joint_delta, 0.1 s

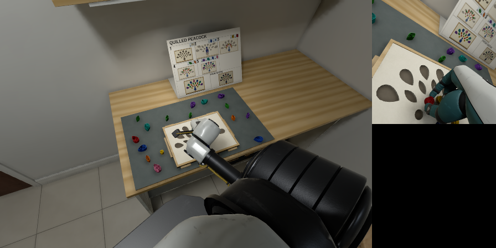R joints -17 22 117 -6 -71 47, 350 -366 36, 0 0 -100, 83 -56 0, 4, tips 16 33 125, 16 60 126, 7 44 69, -10 41 61, -21 40 55. Torso joints 386. Base. Head -40 52. Camera 54 -53 700, 46 -40 -80, -65 -76 1

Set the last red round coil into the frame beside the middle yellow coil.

R501498495498504499496t500505498i501494498m500500500r500500501l500500500 B500500500
